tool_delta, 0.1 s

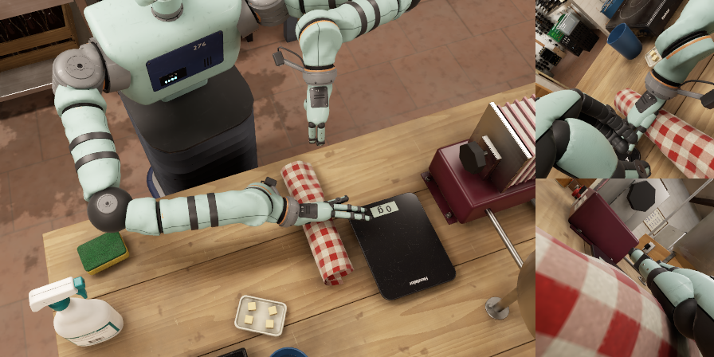R 113 1058 474, 46 89 -2, 89 -46 -5, 25, tips 49 87 62, 22 120 82, 4 129 86. L 67 882 600, 0 100 0, -8 0 100, 19, tips 13 -24 104, 18 -55 105, 4 -55 105. Base. Camera 1073, -3 87 49, 100 3 0

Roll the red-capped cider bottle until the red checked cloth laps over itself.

R500503497499500500499t499501500i500500500m501500500 L500499500500500500501t500500500m500499500 B500500500
